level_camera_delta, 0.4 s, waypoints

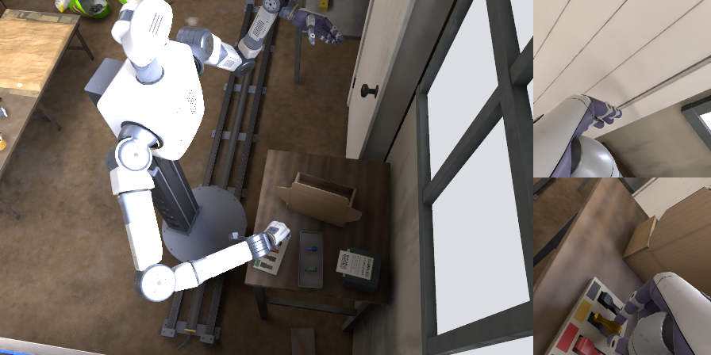R -1 1399 487, 23 97 -9, 37 0 93, 4, tips 15 33 124, 16 58 125, 7 45 62, -10 43 56, -22 42 51. L 167 984 1038, 38 21 -90, -84 -32 -43, 96, tips 15 12 123, 21 -106 124, 4 -106 125, -13 -107 122, -28 -104 102. Base. Camera 1435, -3 88 47, 100 3 0

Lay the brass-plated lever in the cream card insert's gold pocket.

R502509500500501501496t501511497i502489496m500500500r500500500l500500500 L500500500 B500500500
